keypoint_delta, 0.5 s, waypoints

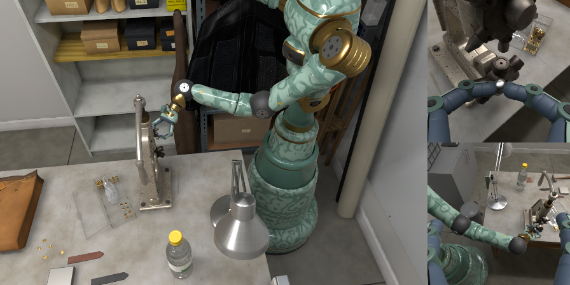R -38 270 849, 17 50 -85, -97 -5 -22, 83, tips 0 -50 96, 0 49 97. L -171 713 630, -48 50 -72, -83 0 55, 4, tips 0 8 85, 0 -7 85. Camera 832, 0 76 65, 100 -1 0

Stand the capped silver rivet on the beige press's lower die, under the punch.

R500500500501500499501500499 L496500496504500497496500502t500498499i500504498
